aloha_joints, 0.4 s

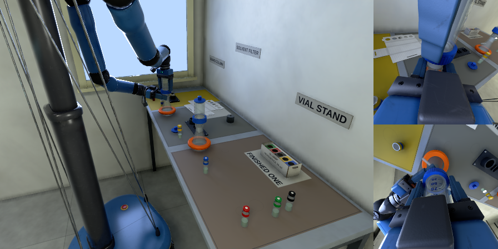R joints -45 42 49 0 -90 28, 492 202 975, 0 0 -100, 30 -95 0, 65. L joints 30 1 67 84 -79 -111, 493 202 922, 61 -78 -18, -79 -62 0, 41. Torso joints 816. Base. Camera -238 -962 1419, 54 71 -46, 79 -61 -2
[0.520, 0.011, 1.167, 1.460, -1.373, -1.939, 0.44, -0.791, 0.730, 0.847, 0.002, -1.578, 0.490, 0.70, 0.816, 0.000, 0.000, 0.000]

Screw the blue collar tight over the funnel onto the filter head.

[0.521, 0.010, 1.169, 1.461, -1.374, -1.938, 0.35, -0.789, 0.727, 0.854, 0.004, -1.581, 0.828, 0.59, 0.816, 0.000, 0.000, 0.000]
